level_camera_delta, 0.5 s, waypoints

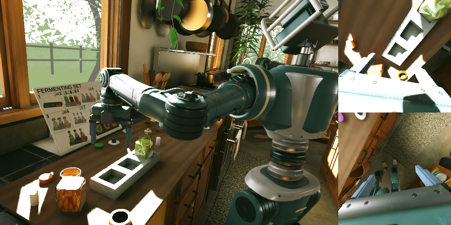R 494 223 1135, 0 100 0, 90 0 43, 110. L -160 308 641, 0 100 0, 100 0 -8, 104. Base. Camera 476, 3 28 96, 99 -11 0

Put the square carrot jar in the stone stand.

R500500500 L424520376500470500500 B500500500
